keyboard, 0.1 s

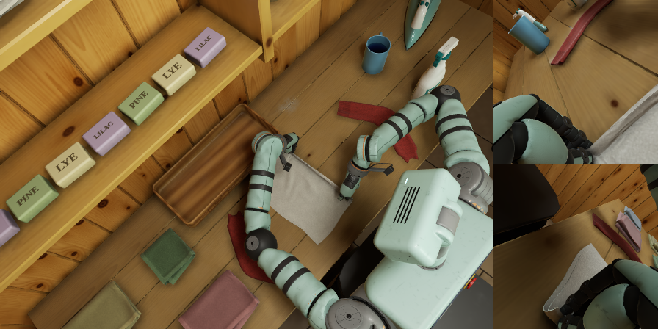R 180 1196 390, 0 100 0, -64 0 -77, 0, tips 12 31 104, 17 41 105, 3 40 106. L 10 1198 564, 0 100 0, -64 0 -77, 0, tips 12 -34 104, 19 -42 105, 3 -40 105. Base. Camera 2059, -11 91 39, 99 12 0

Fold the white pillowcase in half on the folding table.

R> thumb -2 -18 9 index 1 16 6 middle -1 15 5 L> thumb -2 19 8 index 1 -19 7 middle -1 -13 3
